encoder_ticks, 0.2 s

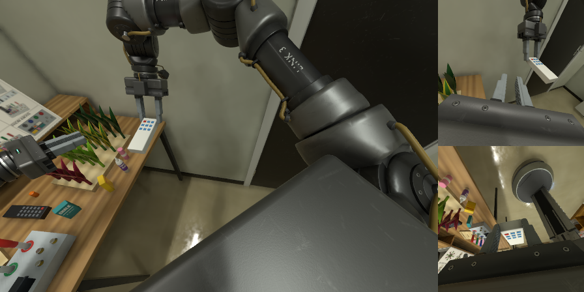R joints 113 4 -118 64 -72 60 10, 552 -55 317, -37 30 -88, -63 -78 0, 45. L joints 80 58 -90 112 -9 14 -101, 564 144 328, 34 -92 -21, -94 -35 0, 19. Torso joints 710. Base. Head -32 52. Camera 111 -39 659, 52 -33 -79, -53 -85 0
3335,2098,708,2771,1232,2730,2163,45,2962,2709,1026,3323,1944,2204,895,19,710,0,0,2048,1684,2639

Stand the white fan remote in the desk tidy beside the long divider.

3334,2089,693,2754,1234,2745,2153,35,2961,2705,1025,3314,1944,2209,895,19,710,-34,0,2048,1685,2639
